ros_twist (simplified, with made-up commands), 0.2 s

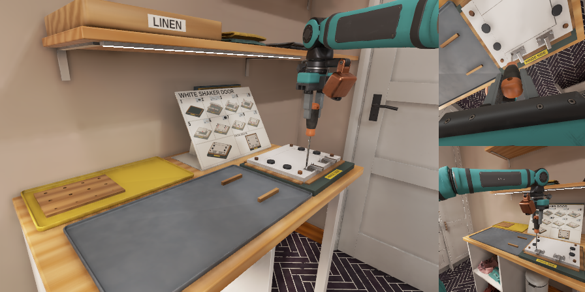R 600 8 219, 0 0 -100, 30 -95 0, 31. Base. Camera -92 430 352, 94 -18 -30, -19 -98 1

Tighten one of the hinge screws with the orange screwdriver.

twist: {linear: {x: -0.005, y: 0.001, z: 0.002}, angular: {x: 0.00, y: 0.01, z: 2.03}}
gripper: {position: 0.026}
cmd_vel: {linear: {x: 0.000, y: 0.000}, angular: {z: 0.00}}
